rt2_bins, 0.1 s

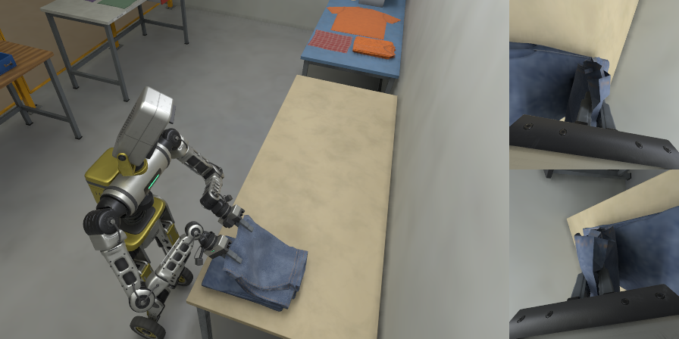R 474 -77 998, 81 1 -59, -59 -2 -81, 13. L 470 75 999, 81 2 -59, 59 2 81, 10. Base. Camera 704 -722 2205, -19 67 -72, 95 32 4

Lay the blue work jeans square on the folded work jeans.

0 125 128 125 128 126 129 239 125 128 125 128 126 128 242 128 128 128
